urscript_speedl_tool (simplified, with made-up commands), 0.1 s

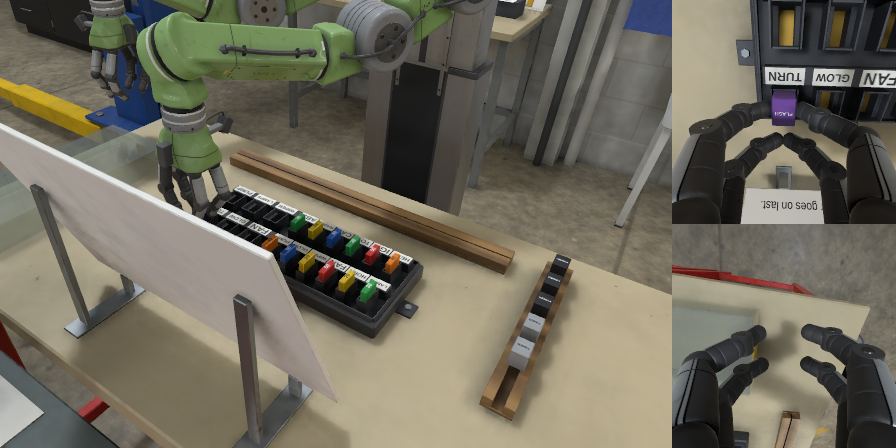R -423 415 1017, 1 100 0, 39 0 92, 32, tips 18 -24 146, 18 24 146, -18 24 146, -18 -24 146. L -204 464 651, -3 100 0, 84 2 -55, 19, tips 18 17 144, 18 -19 145, -18 -7 147, -18 6 147. Base. Camera 530, 2 59 80, 100 -4 0

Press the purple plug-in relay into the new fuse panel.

right: speedl(in_tool([-0.003, 0.007, -0.004, 0.00, 0.00, 0.00]), a=5)
right: rq_move(189)
right: set_thumb([0.000, 0.000, 0.000])
right: set_index([0.000, 0.000, 0.000])
right: set_middle([0.000, 0.000, 0.000])
right: set_ring([0.000, 0.000, 0.000])
left: speedl(in_tool([0.003, 0.000, -0.030, 0.00, 0.00, 0.00]), a=5)
left: rq_move(213)
left: set_thumb([0.002, 0.005, -0.010])
left: set_index([0.000, -0.013, -0.004])
left: set_middle([0.000, 0.000, 0.000])
left: set_ring([0.000, 0.000, 0.000])
set_base([0.000, 0.000, 0.00])
